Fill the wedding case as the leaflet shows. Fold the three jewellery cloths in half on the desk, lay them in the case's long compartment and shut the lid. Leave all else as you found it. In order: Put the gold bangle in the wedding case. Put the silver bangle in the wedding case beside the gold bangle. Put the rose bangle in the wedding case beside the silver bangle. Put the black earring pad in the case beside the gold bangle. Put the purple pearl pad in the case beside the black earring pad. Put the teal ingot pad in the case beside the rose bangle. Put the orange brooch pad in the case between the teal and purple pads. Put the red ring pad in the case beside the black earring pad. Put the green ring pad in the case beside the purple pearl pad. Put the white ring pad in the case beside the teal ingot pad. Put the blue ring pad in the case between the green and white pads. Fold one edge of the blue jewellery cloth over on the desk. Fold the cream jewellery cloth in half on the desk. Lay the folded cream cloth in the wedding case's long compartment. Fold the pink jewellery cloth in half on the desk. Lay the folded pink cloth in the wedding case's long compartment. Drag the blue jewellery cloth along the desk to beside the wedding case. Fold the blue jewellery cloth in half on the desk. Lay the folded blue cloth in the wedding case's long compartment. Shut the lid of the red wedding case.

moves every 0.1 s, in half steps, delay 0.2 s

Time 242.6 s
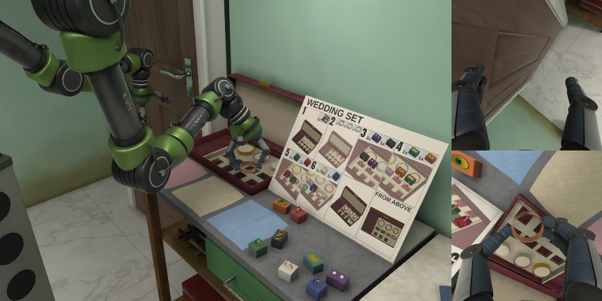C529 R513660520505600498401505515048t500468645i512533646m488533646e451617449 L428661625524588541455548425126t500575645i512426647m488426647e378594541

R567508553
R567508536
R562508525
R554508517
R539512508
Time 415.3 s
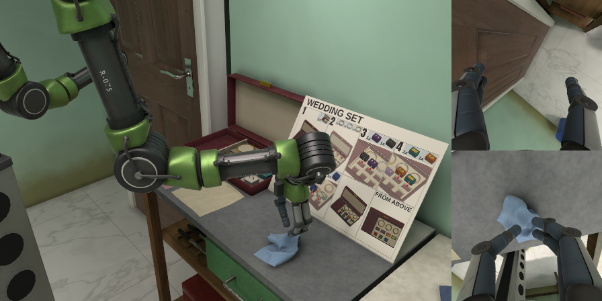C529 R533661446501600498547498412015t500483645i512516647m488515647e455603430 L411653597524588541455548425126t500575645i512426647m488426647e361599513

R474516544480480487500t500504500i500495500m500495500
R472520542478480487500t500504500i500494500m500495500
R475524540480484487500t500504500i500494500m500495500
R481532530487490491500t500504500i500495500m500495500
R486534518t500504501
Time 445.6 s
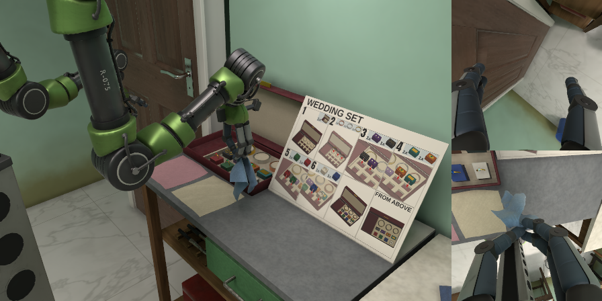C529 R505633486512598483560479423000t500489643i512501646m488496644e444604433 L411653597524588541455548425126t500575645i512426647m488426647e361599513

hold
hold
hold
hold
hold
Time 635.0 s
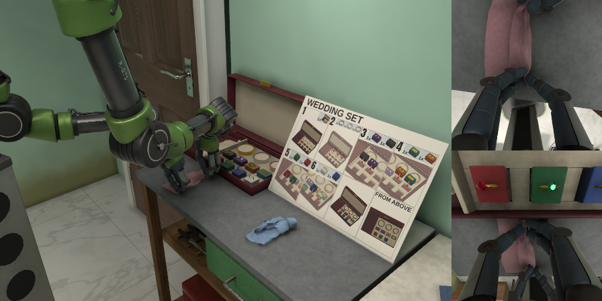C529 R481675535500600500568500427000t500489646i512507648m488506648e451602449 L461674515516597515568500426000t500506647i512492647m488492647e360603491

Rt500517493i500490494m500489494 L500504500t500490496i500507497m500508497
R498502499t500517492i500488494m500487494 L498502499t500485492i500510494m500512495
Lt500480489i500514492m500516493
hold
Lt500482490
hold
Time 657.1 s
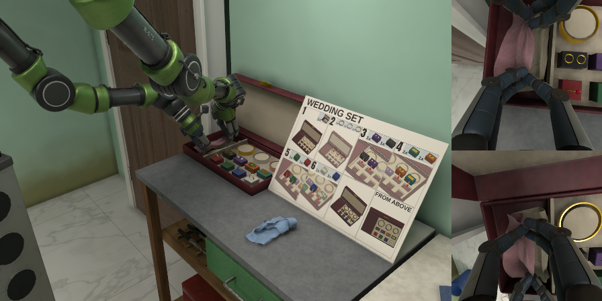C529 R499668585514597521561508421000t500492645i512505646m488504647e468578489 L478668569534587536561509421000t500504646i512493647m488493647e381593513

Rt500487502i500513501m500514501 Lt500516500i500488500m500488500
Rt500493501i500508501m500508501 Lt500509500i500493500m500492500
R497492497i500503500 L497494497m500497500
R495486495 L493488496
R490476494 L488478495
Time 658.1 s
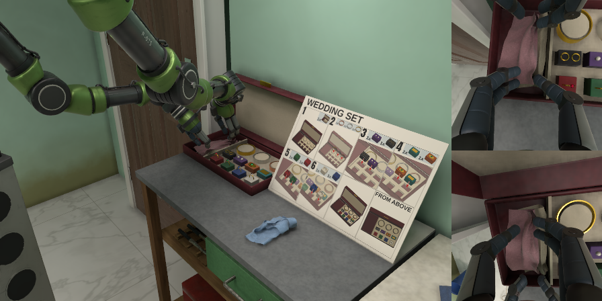C529 R498664584514597522561508421021t500481646i512518646m488518647e465582484 L476664567535587536561509421021t500519645i512482646m488482646e378595511

hold
L498494499
hold
L498498499
hold
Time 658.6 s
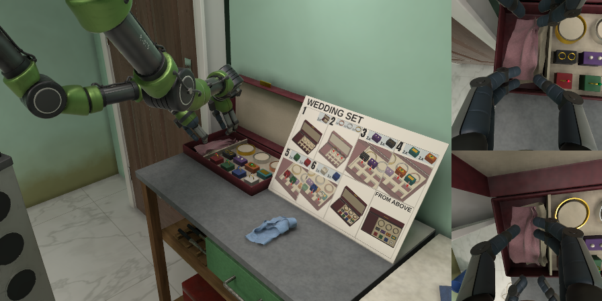C529 R497660584514597521561508421021t500481646i512518646m488518647e464585482 L474660567534587536561509421021t500519645i512482646m488482646e376596509

hold
hold
hold
R500498500
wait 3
R494494493t500496500i500504500m500504500 L495496495t500505500i500495500m500495500
R491490488498500501500t500492500i500508500m500508500 L489492490498500501500
R486486477496500501500 L478488481494500502500
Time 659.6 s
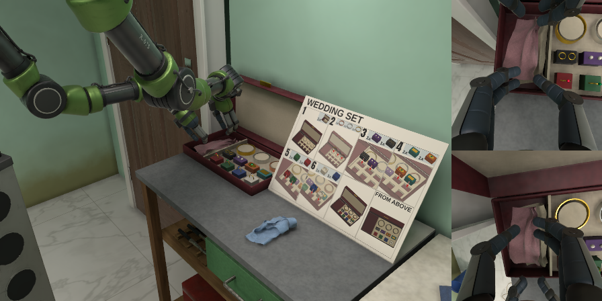C529 R497660584514597521561508421021t500481646i512518646m488518647e464584482 L474660567534587536561509421021t500519645i512482646m488482646e376596509

R479478466492500500500 L466484472490500503500
R471472452490500501500 L455476462488500503500
R466466441486500502500 L444472453486500504500
R466468424484500502500 L438472446485500504500
R472472410485500504500 L435478442483500506500
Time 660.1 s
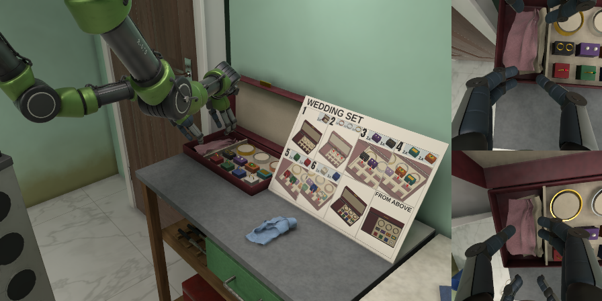C529 R494656579514597518561506421036t500473646i512526646m488526647e461589477 L469657562533589532561506421030t500524645i512477646m488477646e371599506

R483484395487500507500 L438486446486500510500
R494496388490500509500 L443494449488500511500
R498502383490500511500 L448498450491500513500
R500504382490500511500 L448500450491500513500
R500504382491500513500 L448498450491500513500
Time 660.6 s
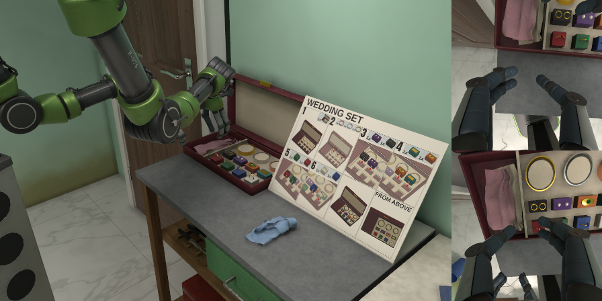C529 R488652559510599508561500421036t500473646i512526646m488526647e455597462 L456653551529593522561500421030t500524645i512477646m488477646e361602499

R501506384490500511500 L448498451491500513500
R508506386490500511500 L455500456490500511500
R518508388492498508500 L466500463492500508500
R534512392 L480502472495500505500
R545516395 L493504479497500505500
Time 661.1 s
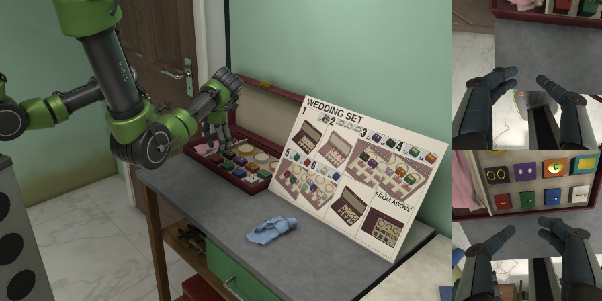C529 R489653533502600502561500421036t500473646i512526646m488526647e450602446 L444653540520597516561500421030t500524645i512477646m488477646e354604493

R552518398 L500504484
R554516399 L503504487499500502500
R554518397 L503504487
R554516399 L503504487
R554518399 L503504487498500501500
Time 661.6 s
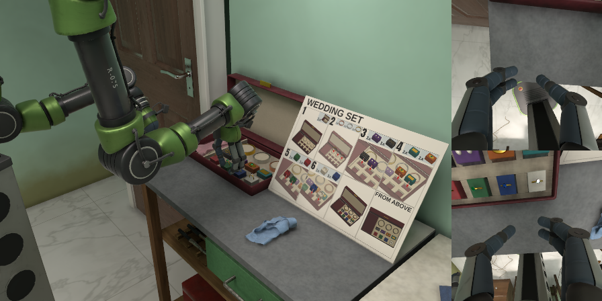C529 R499656510499600501562501421036t500473646i512526646m488526647e447604436 L442654535517598513561500421030t500524645i512477646m488477646e352604491

R555516401 L501502487
R551516408 L501502487499500502500
R545514418 L501502489
R536510433 L502502491
R529508445 L500502494
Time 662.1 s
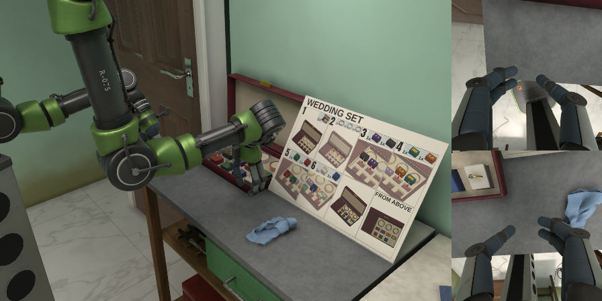C529 R511660488499600501562501421036t500473646i512526646m488526647e446604433 L443655532516598512561500421030t500524645i512477646m488477646e352604491

R519504460 L498502494
R512502474
hold
hold
hold
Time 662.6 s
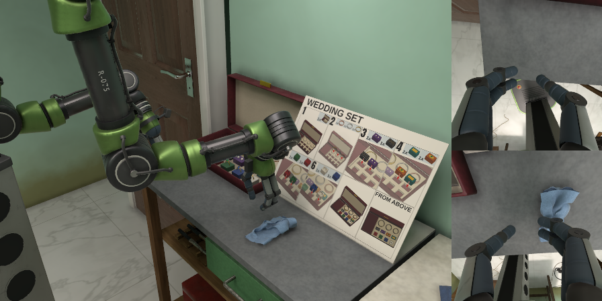C529 R517662476499600500562501421036t500473646i512526646m488526647e447604432 L444656531515598512561501421030t500524645i512477646m488477646e352604491

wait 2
R498500494t500504500i500496500m500495500
R499504490t500505500i500495500
R501510479t500502500i500499500m500499500
R503514472t500505499i500497500m500496499
R504516466t500501500i500498500m500499500
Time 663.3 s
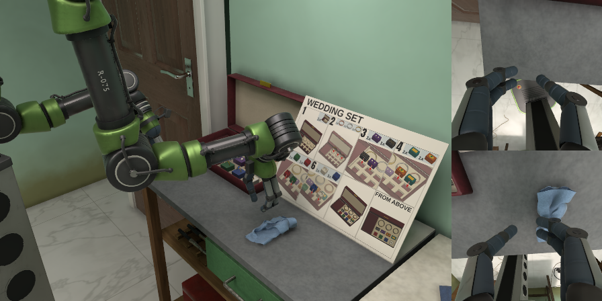C529 R518663475500600500562500421031t500476646i512523646m488523647e447604432 L444656531515598512561500421030t500524645i512477646m488477646e352604491

R505518466t500504499i500497499m500496499
R504522468t500499500i500499500m500500501
R503526472t500499500m500501500
R501530479m500501500
R498532486
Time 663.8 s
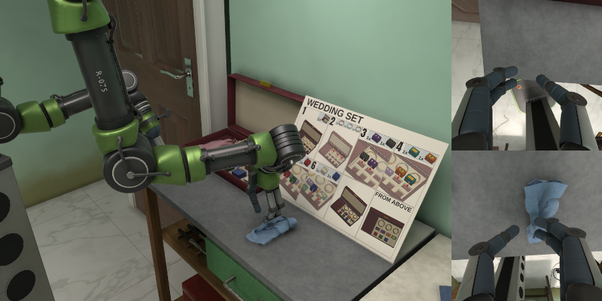C529 R519667468500600500562500421025t500479645i512521646m488520647e447604431 L444656531515598512561500421030t500524645i512477646m488477646e352604491

R498526492
R497518497
hold
R498502499
hold
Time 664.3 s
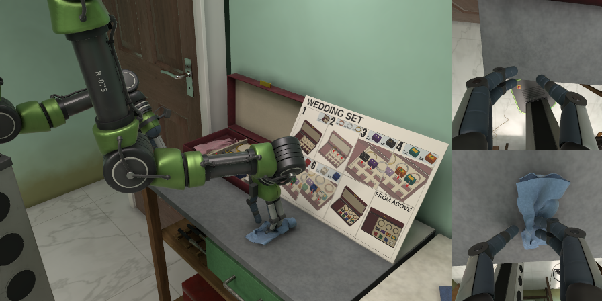C529 R519673466500600500562500421026t500478645i512521646m488521646e447604431 L444656531515598512561501421030t500524645i512477646m488477646e352604491

hold
Rt500504500i500496500m500495500
R498500499
Rt500504500i500495500
Rt500504500i500495500m500495500
Rt500504500i500495500m500495500
Rt500504500i500495500m500495500
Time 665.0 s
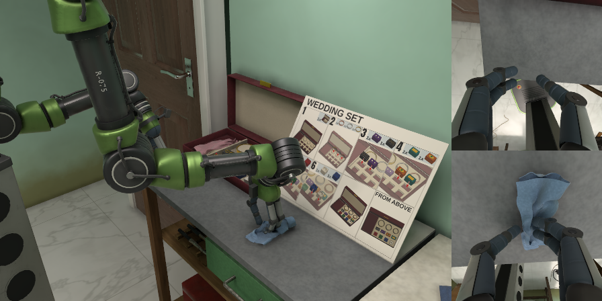C529 R519674465500600500562500421018t500482645i512517646m488517646e447604431 L444656531515598512561501421030t500524645i512477646m488477646e352604491

Rt500504500i500495500m500495500
Rt500504500i500495500m500495500
Rt500504500i500495500m500495500
Rt500504500i500495500m500495500
Rt500504500i500495500m500495500
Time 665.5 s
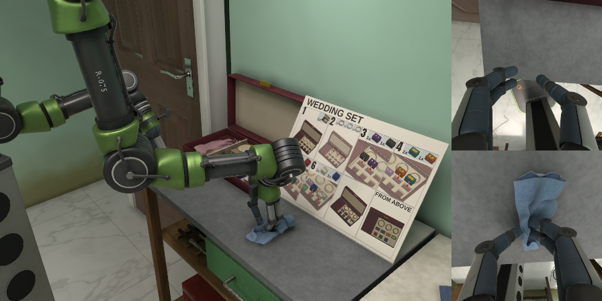C529 R519674465500600500562500421005t500488645i512510647m488510647e447604431 L444656531515598512561501421030t500524645i512477646m488477646e352604491

Rt500504500i500495500m500494500
Rt500505500i500494500m500494500
Rt500506500m500494499
Rt500504498i500496498
Rt500511495i500490495m500489495
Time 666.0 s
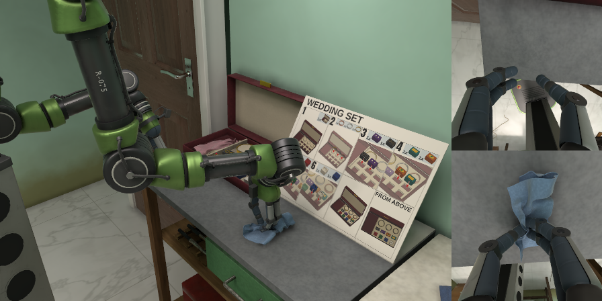C529 R519674465500600500562500421000t500491646i512505648m488505648e447604431 L444656531515598512561501421030t500524645i512477646m488477646e352604491

Rt500517492i500486493m500485493
Rt500518491i500485493m500484492
hold
hold
hold
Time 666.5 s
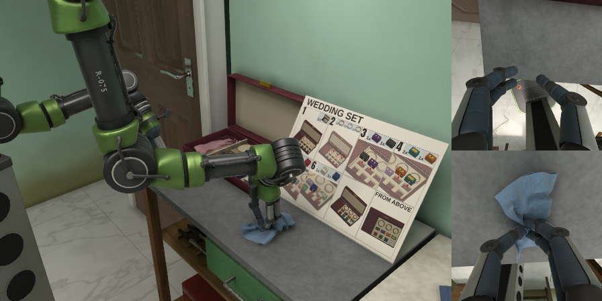C529 R519674465500600500562500421000t500492646i512504647m488504648e447604431 L444656531515598512561501421030t500524645i512477646m488477646e352604491

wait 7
R496492501
R495484503
R489474507
R484468510
R481470513
R476474519
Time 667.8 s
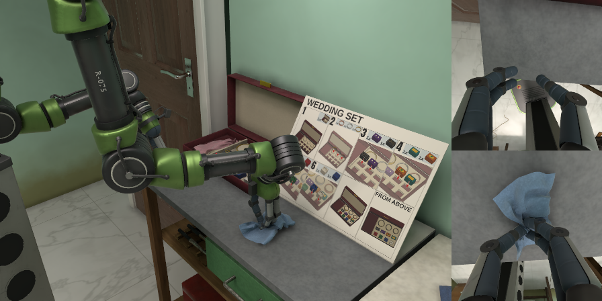C529 R519672466500600500562500421000t500492646i512504647m488503648e446604431 L444656531515598512561501421030t500524645i512477646m488477646e352604491

R473484524
R470490528
R469496531
R467496531
R467498531
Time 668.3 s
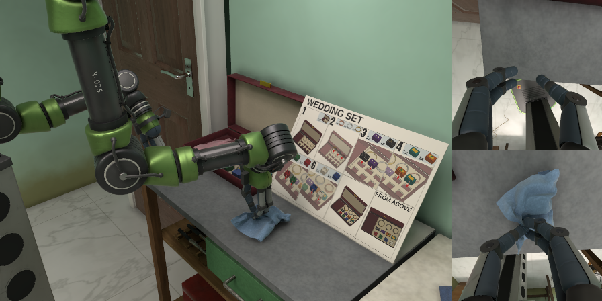C529 R514667471500600500562500421000t500492646i512504647m488503648e443605430 L444656531515598512561501421030t500524645i512477646m488477646e352604491

R469498531
R469498533
R467498533
R467498533
R469496531
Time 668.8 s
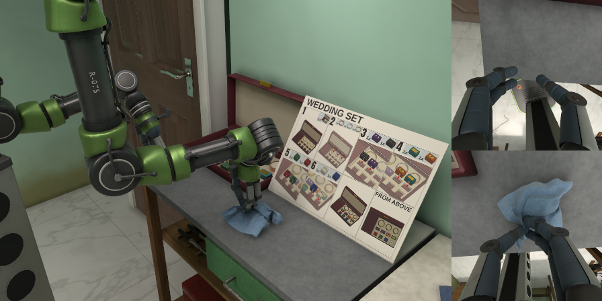C529 R508667477500600500562500421000t500492646i512504647m488503648e439605429 L444656531515598512561501421030t500524645i512477646m488477646e352604491

R475496525
R480498518
hold
hold
hold
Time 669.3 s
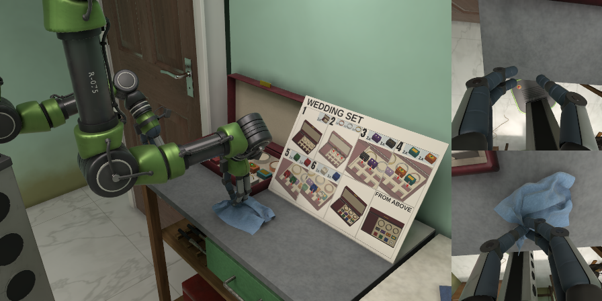C529 R501666484500600500562500421000t500492646i512504647m488503648e437605428 L444656531515598512561500421030t500524645i512477646m488477646e352604491

hold
R493498504 L499498496499500498500
R488498511 L498500492501500496500
R478498520498500501500 L498500486504500493500
R472500528499500502500 L497500482508500490500
R467500531499500502500 L499500480510500489500
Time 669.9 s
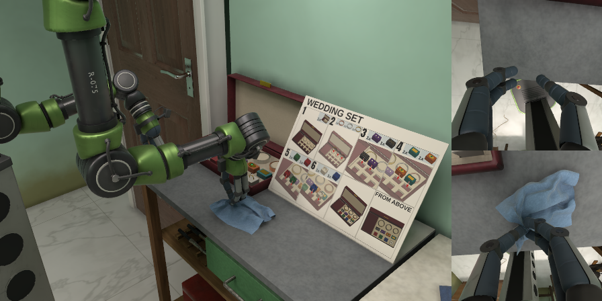C529 R500666486500600500562500421000t500492646i512504647m488503648e437605428 L444656530516598512561500421030t500524645i512477646m488477646e352604491

R465500534499502504500 L498502478511500487500
R465500534 L498500478511500487500
R466500536499500502500 L498502478509500487500
R466500536497500503500 L500500477509500487500
R466500538 L504502476509500487500
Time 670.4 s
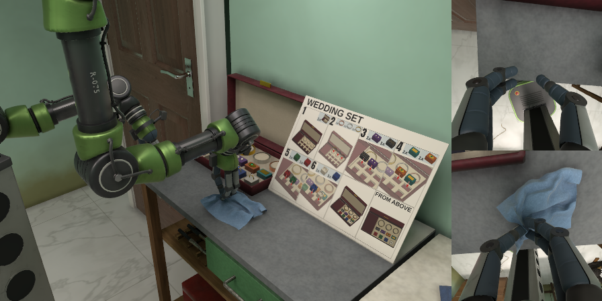C529 R494667492498600498561500421000t500492646i512504647m488503648e437605427 L444656527523596518561500421030t500524645i512477646m488477646e345605486

R468500537499500504500 L506502474509500487500
R468498537 L509502473509500487500
R469498539499500502500 L511504472509500487500
R469498541499500502500 L513504472510500489500
R471498541499500502500 L515504471508500490500
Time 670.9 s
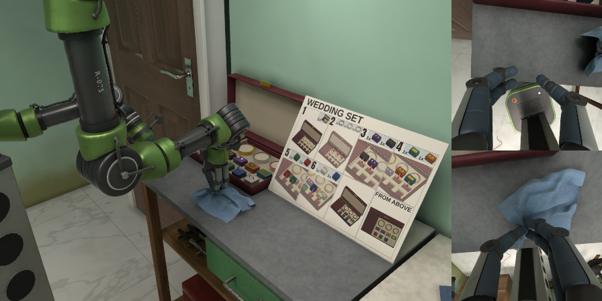C529 R486667501495600496561500421000t500492646i512504647m488503648e438605428 L445657521532591525561500421030t500524645i512477646m488477646e339604483

R473498540499500502500 L517504469508500490500
R471498539499500502500 L517504471507500488500
R471498539499500504500 L517504471509500487500
R471500539 L515504471507500488500
R473500538 L515502471508500490500
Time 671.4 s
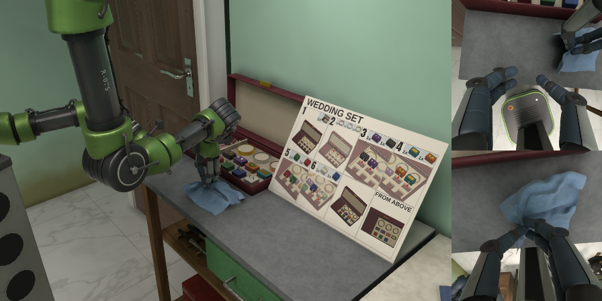C529 R480667510494600494561499421000t500492646i512504647m488503648e441605432 L449658515539586531561500421030t500524645i512477646m488477646e335604483

R477498531501500502500 L510502477506500492500
R483498523 L508502481505500495500
hold
L501500496501502498500
R498498499500500500500 L499498498
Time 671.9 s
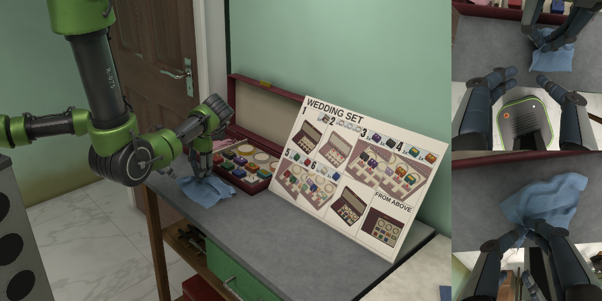C529 R475667518492599494561500421000t500492646i512504647m488503648e443604435 L453658510545582536562501421030t500524645i512477646m488477646e333604483

hold
hold
hold
L502502501t500496500i500504500m500504500
L507508502t500498500i500502500m500501500
L514516507t500493498i500505499m500505499
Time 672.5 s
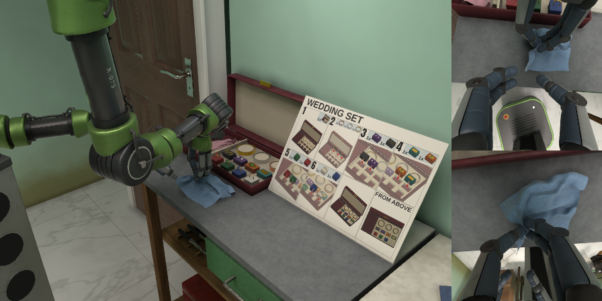C529 R474667518492599494561500421000t500492646i512504647m488503648e443604435 L453658510546581536561500421030t500524645i512477646m488477646e333604483

L520524511t500499500i500501500m500501500
L522530515t500494498i500504499m500505499
L525530516t500501501i500500501m500501501
L524530514t500497499i500503499m500503499
L524528514t500502502i500499501m500499501
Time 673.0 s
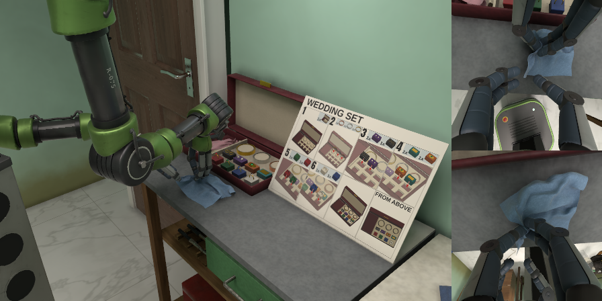C529 R474667518492599494561500421000t500492646i512504647m488503648e443604435 L457663512546581536561500421019t500518644i512482646m488482646e337604484

L517524510t500502501
L512516507
L505508503
hold
hold
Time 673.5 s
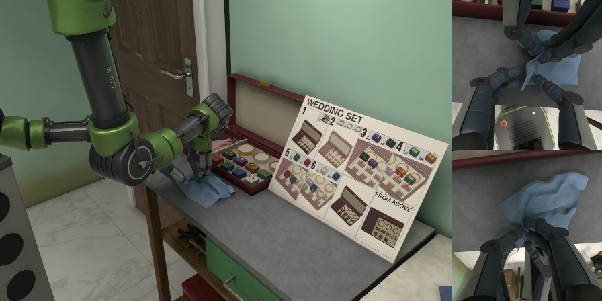C529 R474667518492599494561500421000t500492646i512504647m488503648e443604435 L462669515546581536561500421022t500520645i512481647m488481647e344605486

hold
Lt500495500i500506500m500506500
hold
Lt500495500i500506500m500506500
Lt500495500i500506500m500506500
Lt500495500i500506500m500506500
Lt500495500i500506500m500506500
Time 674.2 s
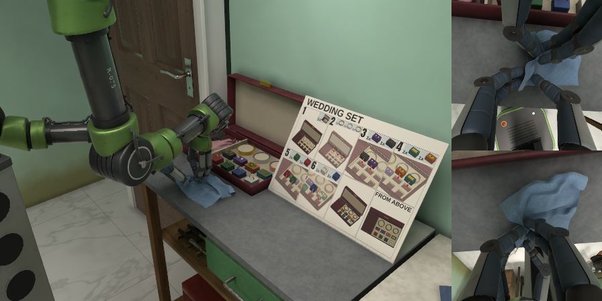C529 R474667518492599494561500421000t500492646i512504648m488503648e443604435 L462669515546581536561500421012t500516645i512486647m488486647e344605486

Lt500495500i500506500m500506500
Lt500494500i500507499m500506500
Lt500493499i500509498m500506499
Lt500494500i500507499m500505500
Lt500497499i500503499m500503499
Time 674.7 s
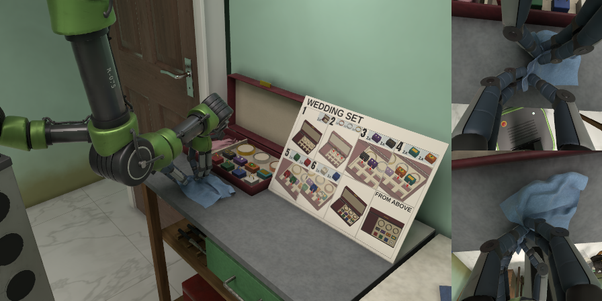C529 R474667518492599494561500421000t500492646i512504648m488503648e443604435 L462669515546581536561500421000t500509646i512493648m488495647e344605486

Lt500491496i500507497m500508497
Lt500485493i500512494m500513494
Lt500481490i500515492m500516492
Li500515493
hold
Lt500482491
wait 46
Rt500513493i500490495m500490494
Rt500500497i500503498m500503497
Rt500488499i500515499m500515499
Rt500485501i500518500m500518500
Rt500486501i500516500
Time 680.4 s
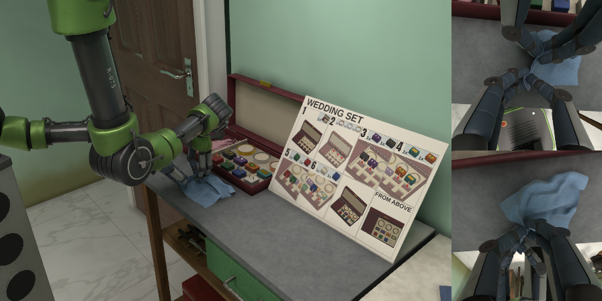C529 R474667518492599494561500421000t500491645i512505646m488505646e443604435 L462669515546581536561500421000t500507646i512496648m488497648e344605486

Rt500493500i500508500m500508500
Rt500498500
Rm500501500
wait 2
R500494500
R501488502501500498500
R503480503503500495500
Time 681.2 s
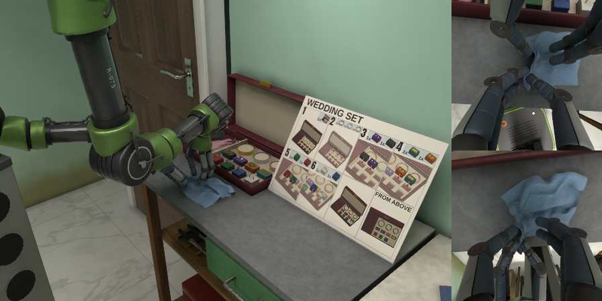C529 R474667518492599494561500421028t500477646i512522646m488522647e443604435 L462669515546581536561500421000t500507646i512496648m488497648e344605486

R503472505503500495500
R506470507505500495500
R509472512504500493500
R512480515504500493500
R518486522504500493500
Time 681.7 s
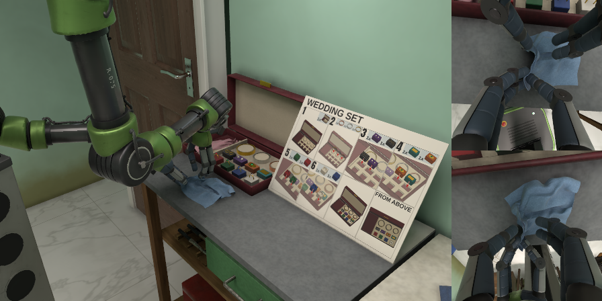C529 R475662520494600496561500421028t500477646i512522646m488522647e443604435 L462669515546581536561500421000t500507646i512496648m488497648e344605486

R518490522505500495500
R515492519505500495500
hold
R503498503
hold
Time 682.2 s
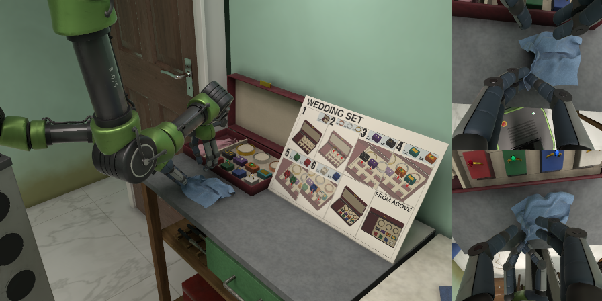C529 R479659524499600499561500421028t500477646i512522646m488522647e444604437 L462669515546581536561500421000t500507646i512496648m488497648e344605486

hold
hold
hold
hold
hold
R498498499
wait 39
R495502497t500504500i500497500m500496500
R490504494499500502500t500503499i500499500m500498499
R481510490497500505500t500507498i500495499m500494499
R476514486494500508500t500502500i500499500m500499500
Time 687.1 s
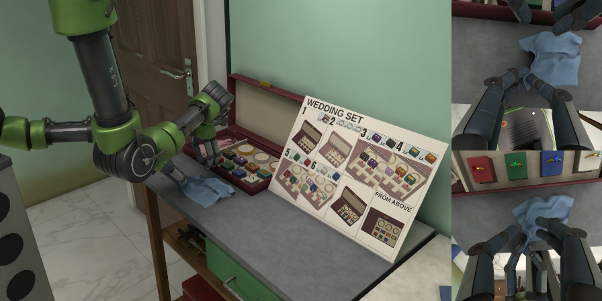C529 R480659525500600500561500421027t500478646i512522646m488522647e444604437 L462669515546581536561500421000t500507646i512496648m488497648e344605486

R473518484494500508500t500506499i500496499m500495499
R473520484494500508500t500499501i500499501m500500501
R476524488494500508500t500498501
R483528490496500507500
R490532494497500505500
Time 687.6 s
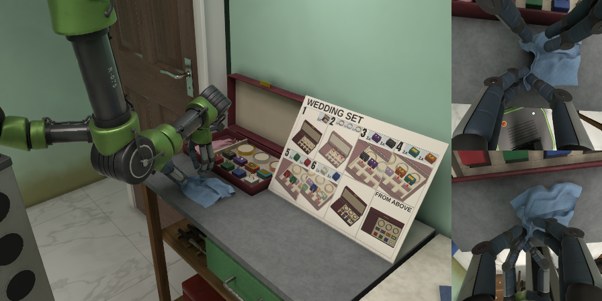C529 R475663522495600496561500421016t500484645i512518646m488517646e444604436 L462669515546581536561500421000t500507646i512496648m488497648e344605486

R495532495497500505500
R495528497
R498520499
R498510499
hold
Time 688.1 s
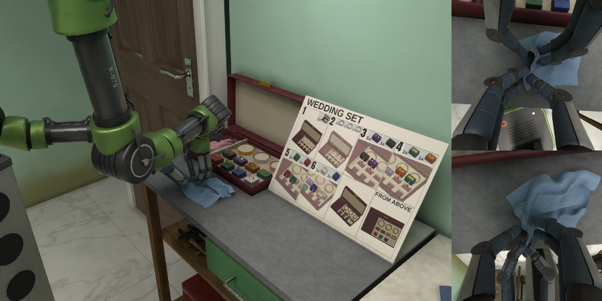C529 R473670520490599493561500421020t500481646i512518647m488518647e444604437 L462669515546581536561500421000t500507646i512495648m488497648e344605486

R498500499
hold
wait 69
Rt500505500i500494500m500494500
hold
Rt500505500i500494500m500494500
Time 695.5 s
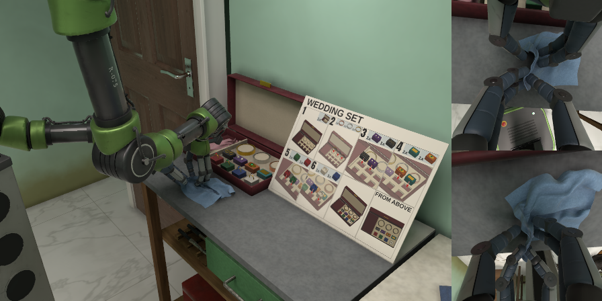C529 R472671520490599493561500421020t500481646i512518647m488518647e444604437 L462669515546581536561500421000t500507646i512495648m488497648e344605486

Rt500505500i500494500m500494500
Rt500505500i500494500m500494500
Rt500505500i500494500m500494500
Rt500505500i500494500m500493500
Rt500505500i500494499m500493499
